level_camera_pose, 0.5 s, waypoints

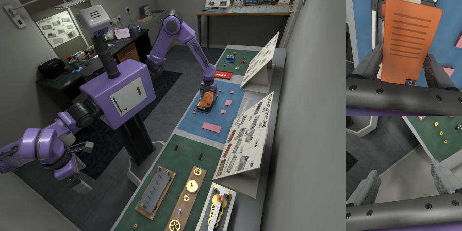R -393 509 239, 0 100 0, 56 0 -83, 94. L 138 742 868, 0 100 0, 88 0 -47, 77. Base. Camera 801, -10 71 70, 99 14 0
R402627310500600500556500417094 L535686467500600500588500453077 B500500500

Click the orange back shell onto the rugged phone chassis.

L534686468500600500588500453067
